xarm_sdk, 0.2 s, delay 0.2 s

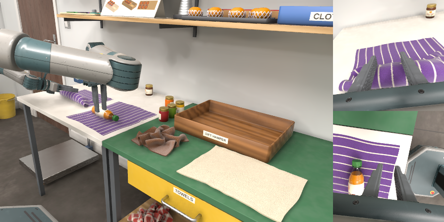R 463 -256 112, 0 0 -100, -100 2 0, 28. L 633 254 62, 94 -3 -34, -4 -100 0, 56. Base. Camera -195 -1180 529, 72 59 -36, 64 -77 3
right.set_servo_cartesian([463.5, -256.1, 112.0, -179.8, 0.0, -91.2])
right.set_gripper_position(187)
left.set_servo_cartesian([632.5, 253.7, 62.2, -179.8, -70.1, -2.2])
left.set_gripper_position(375)
base.move(0.0, 0.0, 0.0)

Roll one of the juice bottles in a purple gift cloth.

right.set_servo_cartesian([463.6, -256.0, 111.9, -179.8, 0.0, -91.2])
left.set_servo_cartesian([656.5, 253.0, 56.9, -179.8, -70.0, -2.1])
base.move(-0.1, 0.0, 0.0)
